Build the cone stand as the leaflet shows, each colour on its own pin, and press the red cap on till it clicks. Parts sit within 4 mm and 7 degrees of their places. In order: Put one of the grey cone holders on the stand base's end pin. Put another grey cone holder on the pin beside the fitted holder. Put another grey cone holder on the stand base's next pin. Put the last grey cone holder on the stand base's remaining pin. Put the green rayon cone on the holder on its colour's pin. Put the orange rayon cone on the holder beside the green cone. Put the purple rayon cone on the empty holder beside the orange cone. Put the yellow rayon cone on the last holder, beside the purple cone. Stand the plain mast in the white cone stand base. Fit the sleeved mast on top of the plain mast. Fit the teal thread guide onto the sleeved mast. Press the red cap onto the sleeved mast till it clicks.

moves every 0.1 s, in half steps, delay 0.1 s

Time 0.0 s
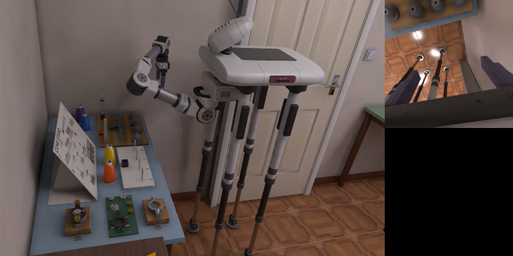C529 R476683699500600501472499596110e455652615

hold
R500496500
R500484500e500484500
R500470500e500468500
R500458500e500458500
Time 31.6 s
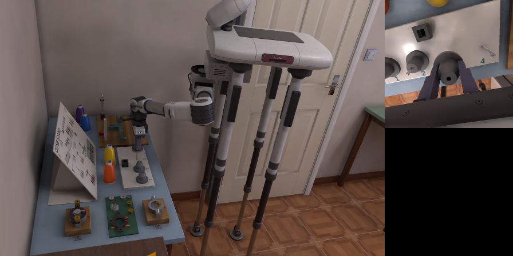C529 R459728597499600500472500596033e527644543

R500522500
R498524501
R500528500
R500532500e495526498
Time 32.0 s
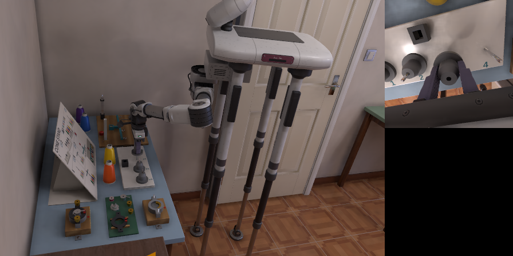C529 R459734597499600500472500596033e526648542

R500536500
R500534500
R500528500
R500516500
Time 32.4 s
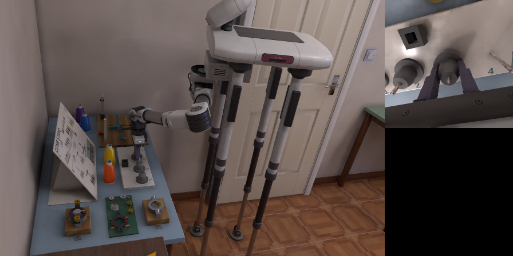C529 R459742597499600500472500596033e524653542

hold
R500500500
hold
R500500500500500500523
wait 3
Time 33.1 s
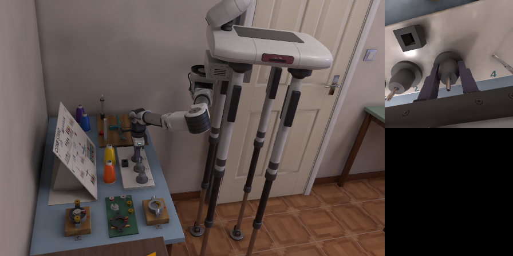C529 R459743597499600500472500596033e524653542

hold
hold
hold
hold
R500476500
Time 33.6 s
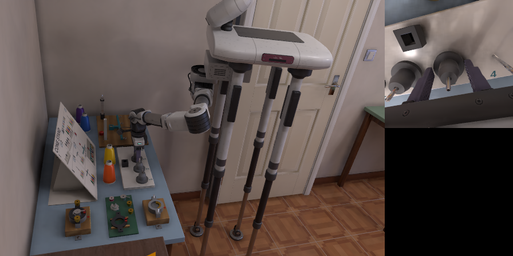C529 R459743597499600500472500596056e524653542

R500448500
R498420505
R496402515e504450509
R493404537
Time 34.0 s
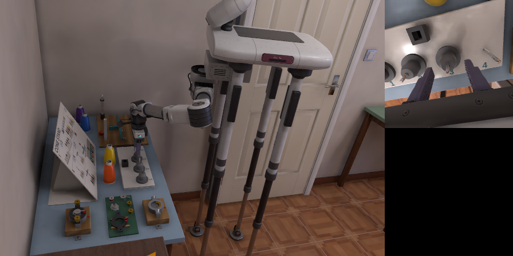C529 R458727599499600500472500596056e526644543

R489416561
R484440583
R481466600
R478484608
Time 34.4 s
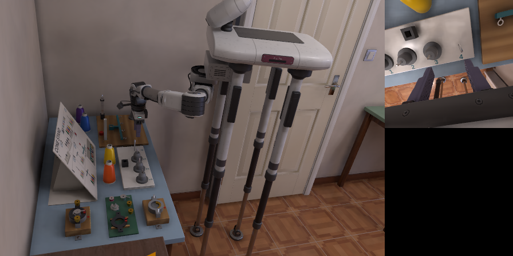C529 R456714612499600500472500596056e518638545

R477496611
R477500611500500500500
R478500608
R478500608
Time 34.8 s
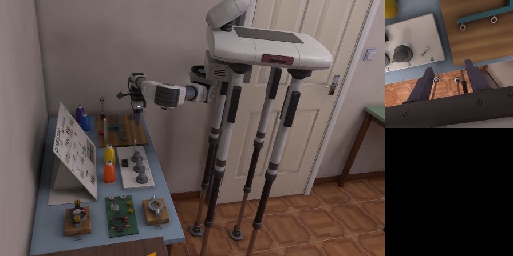C529 R451713636500600499472501596056e492636554

R478500608
R478500608
R478500608
R479500610
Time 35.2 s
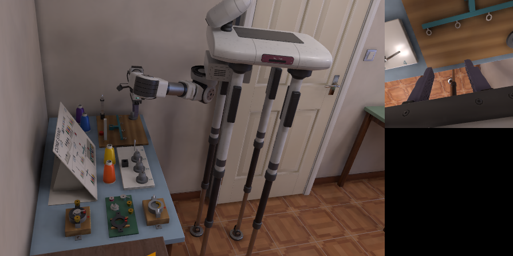C529 R447713660500600499472501596056e469636571

R479500610
R478500608
R478502608
R480508607
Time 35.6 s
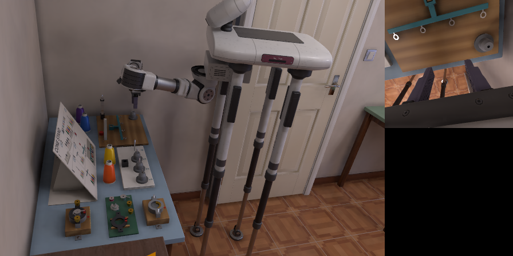C529 R442713683500600499472500596056e453637592

R480522603
R484550583
R488572559
R492572530
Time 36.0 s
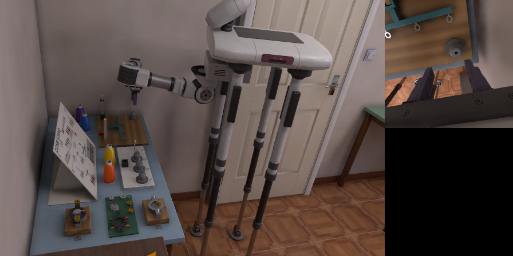C529 R439721703500600499472501596056e445642614

R496554511
R498528501
R502510499
hold
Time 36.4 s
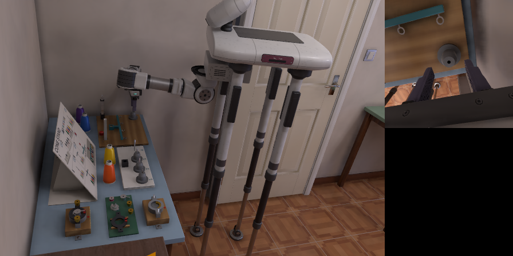C529 R438730706500600500472500596056e443648619

hold
R497514499
R498530501
R498546501
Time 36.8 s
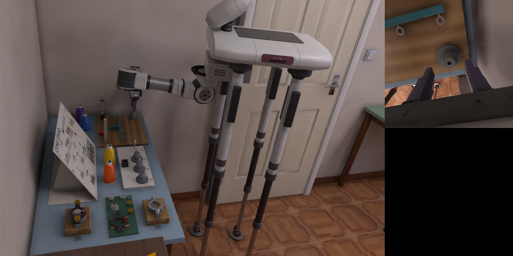C529 R438732706500600500472500596056e442649619

R500552500
R500546500
R500532500502500499500
R500516500
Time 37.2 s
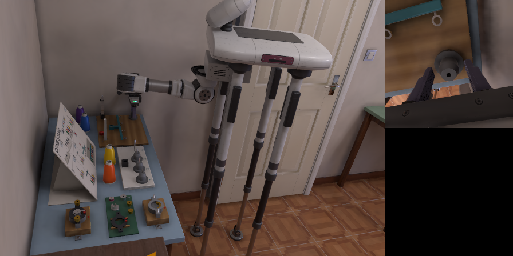C529 R438742706500600500472500596056e442654620

hold
R500500500
R500500500500500500460
R500500500500500500460
R500500500500500500460
R500500500500500500460
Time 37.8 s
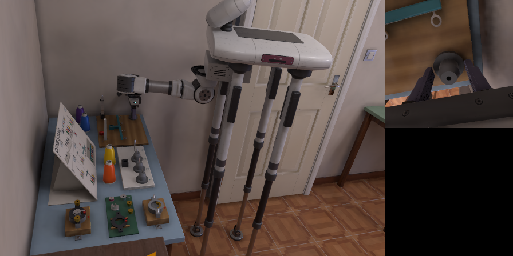C529 R438744706500600501472499596052e442656620

R500500500500500500463
hold
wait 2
R499476498
R500450491
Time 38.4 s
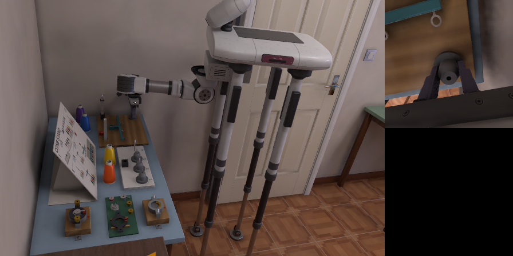C529 R438744706500600501472499596033e442656620

R505434469
R512432441
R515448415
R518468398
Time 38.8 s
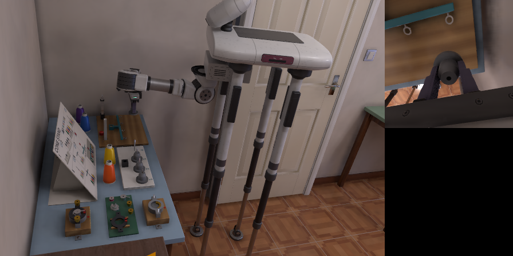C529 R439729697500600501472499596033e446646607

R518480394
R518484394
R520484393
R520482393
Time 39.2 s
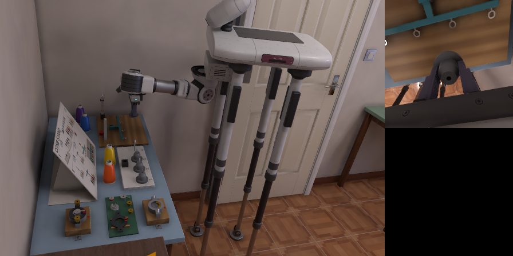C529 R443725677500600501472499596033e453641590

R520482393
R519482396
R519484396
R518484394
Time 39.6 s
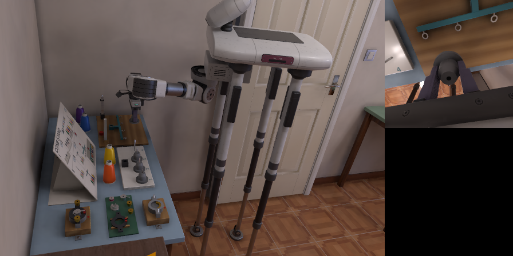C529 R447721654500600501472499596033e470637570

R520482393
R520484393
R519490396
R517498405
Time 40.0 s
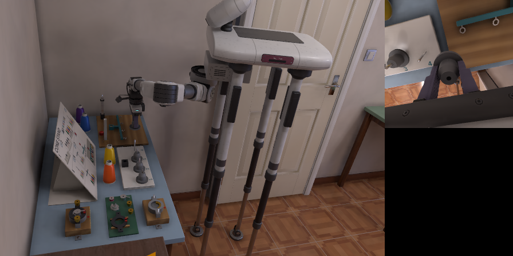C529 R452718628500600501472499596033e499633551

R511518439
R505534473
R501526493
R499510498
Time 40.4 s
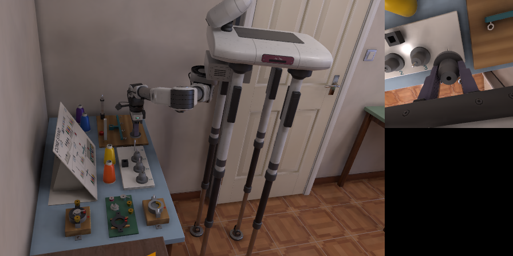C529 R454722617500600500472500596033e507635548

hold
hold
R499508503
R497518504
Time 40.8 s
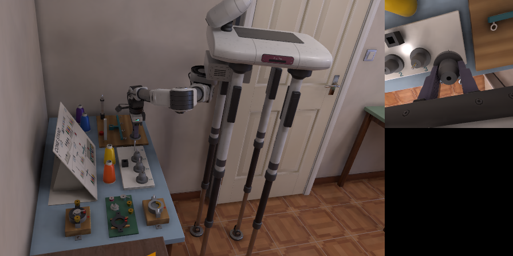C529 R454722616500600500472500596033e506635548

R496522502
R498522501
R500522500
R500524500
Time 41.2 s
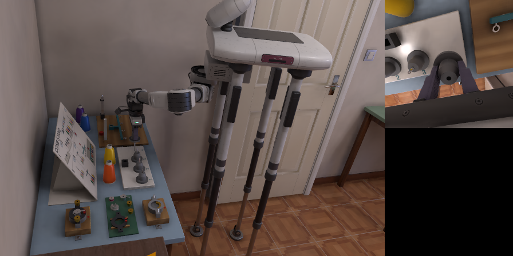C529 R453727617500600500472500596033e504638548

R500524500
R500524500
R500524500
R500526500
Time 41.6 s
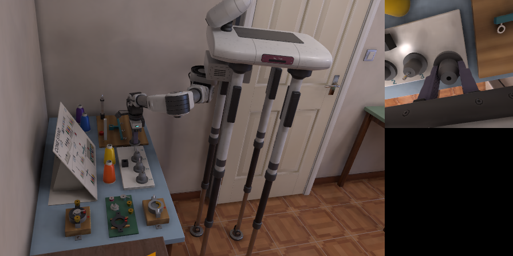C529 R453732617500600500472500596033e503641548

R500532500
R500538500
R500536500498500501500
R500528500
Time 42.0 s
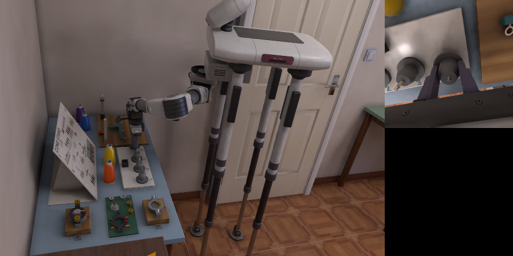C529 R453739617500600500472500596033e501645548

R501516502
hold
hold
R500500500
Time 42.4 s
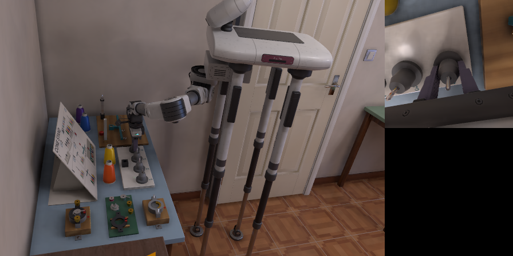C529 R453743617500600500472500596033e499647548

hold
hold
hold
R500500500500500500523
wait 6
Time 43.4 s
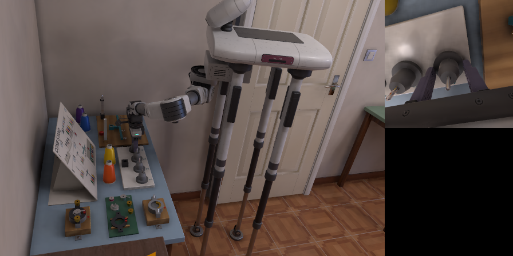C529 R453743617500600500472500596056e499647548

hold
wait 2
R500476500500500500512
R500448500
R500420500
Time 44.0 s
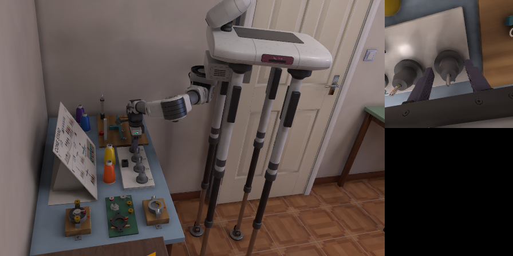C529 R453739617499600500472500596056e500646548

R500400500
R500390500
R500388500e538454502
R500390500e533486495
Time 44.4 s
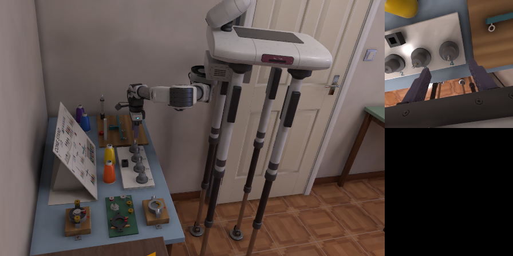C529 R453717617499600499472500596068e506633549

R500390500e529490495
R500390500e522482500
R494390501e506496499
R479392501e490494502
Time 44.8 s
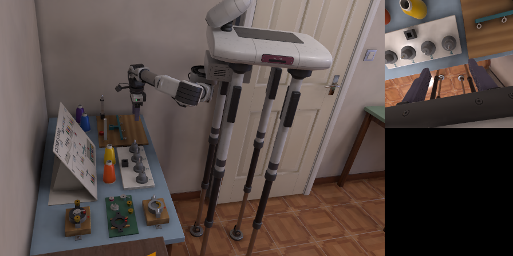C529 R453690617499600499472500596068e512629549

R461400503
R436420506
R411442509
R396466510
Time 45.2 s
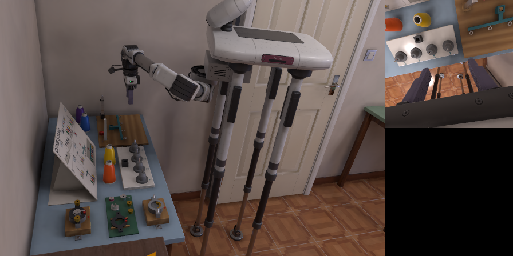C529 R443674618499600500472500596068e507625552

R390486510
R388498511500500500500e419498543
R388502511
R387502510
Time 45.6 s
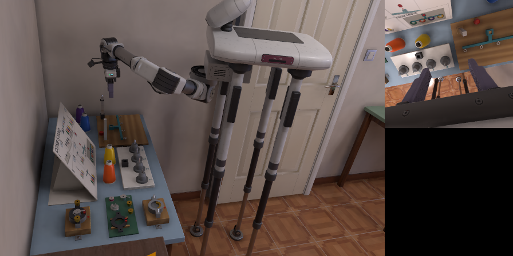C529 R419671620501600500472500596068e489623560

R387502510
R388502511
R388504511
R387504510
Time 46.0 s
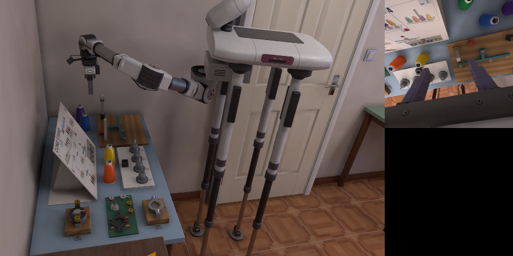C529 R392670623501600500472500596068e468626576

R387504510
R390504510
R394508511e434518611
R407528509e442524612
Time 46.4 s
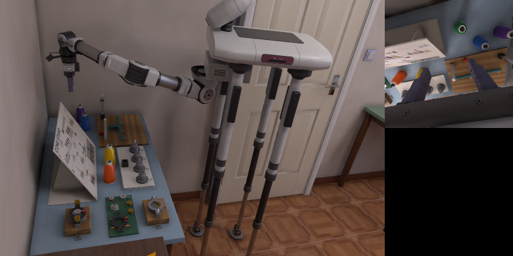C529 R372671625501600500472500596068e456630591

R419550507
R446560503
R476558500500500500500
R492538497
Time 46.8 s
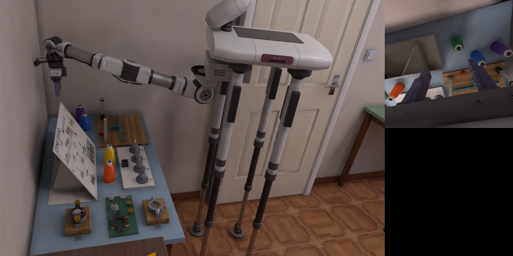C529 R358680627500600500472500596068e446637613

hold
hold
hold
B499499500
B496493500
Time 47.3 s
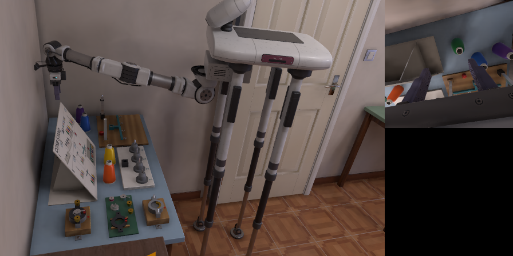C529 R357683627500600500472500596068e445639613

R500500500 B491483500
B487476500
B486476500
B490483500
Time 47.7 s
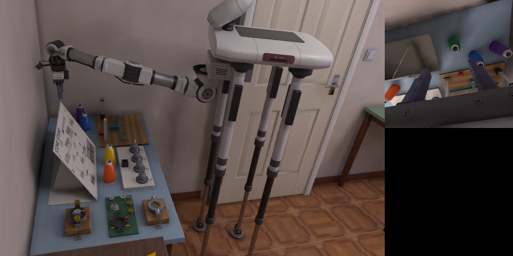C529 R360684633500600500472500596068e448639619

hold
hold
hold
hold
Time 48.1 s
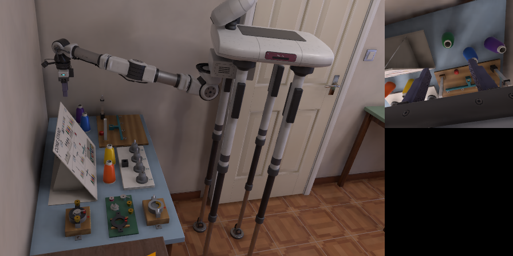C529 R362684637500600500472500596068e451639623

hold
hold
hold
R500516500
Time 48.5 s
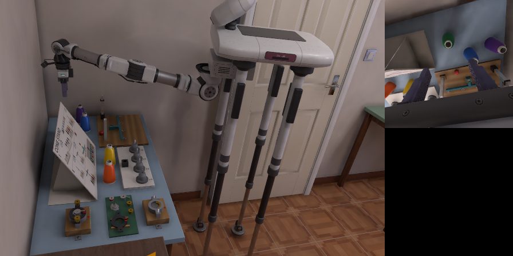C529 R362684637500600500472500596068e451639623

R500534500
R499556498
R499572498
R499580498
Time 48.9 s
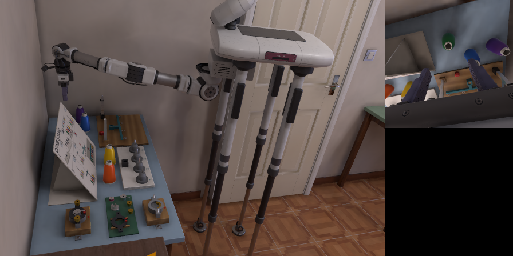C529 R362690637500600500472500596068e451642621

R499582498
R497582499499500503500
R497580499
R500576500
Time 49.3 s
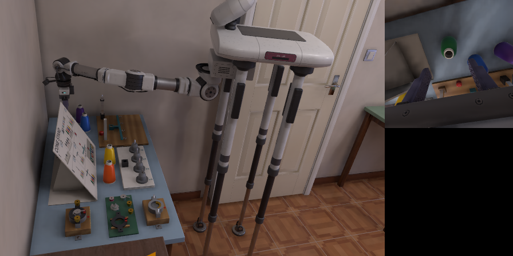C529 R362708637500600500472500596068e450650617

R500572500
R500568500
R500562500
R500548500
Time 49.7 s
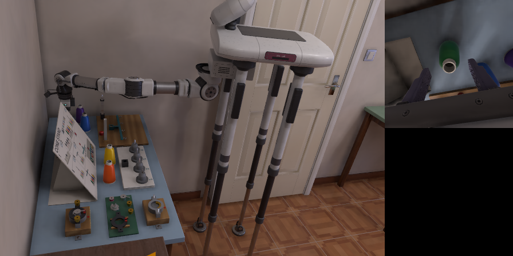C529 R362724637499600500472500596068e450658616

R500532500
R500516500
hold
hold
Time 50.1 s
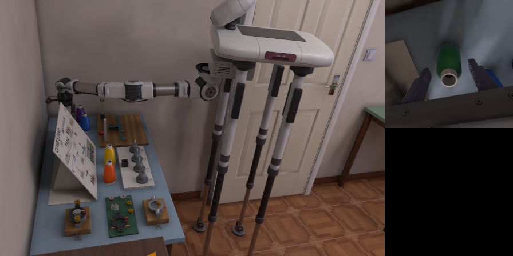C529 R362732637499600500472500596068e450662617

R499500498500500500472
hold
R500500500
hold
hold
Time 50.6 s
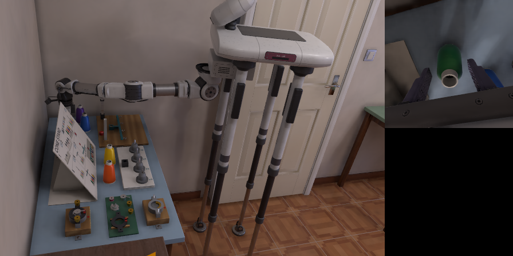C529 R362732636499600500472500596058e450662617

hold
R500500500500500500494
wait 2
R500476500
R500448500
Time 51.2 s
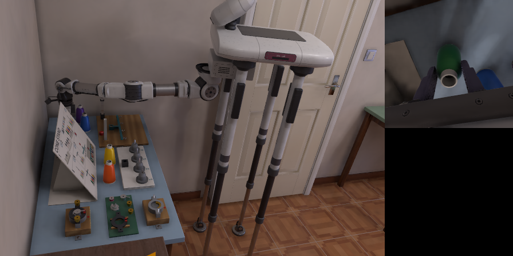C529 R362730637499600500472500596043e450661617

R500418500
R500400500
R500390500
R500390500
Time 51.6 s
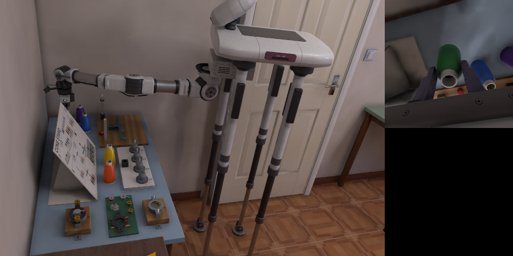C529 R362713636499600500472500596043e450654616

R501390502
R504390498
R513394490
R528400480
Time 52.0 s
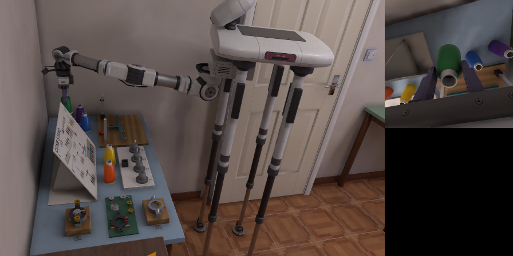C529 R363686636499600500472500596043e452640619

R549416463
R567436450
R580462440
R585484437
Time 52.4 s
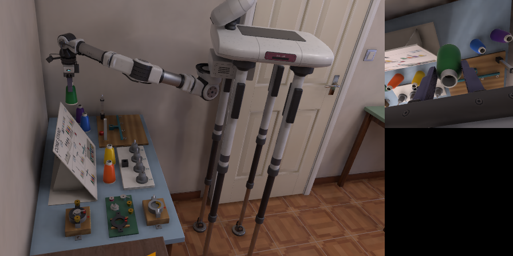C529 R374673628499600499472500596043e458632606

R588496434e579478400
R591500435e582478412
R591500435
R591500435
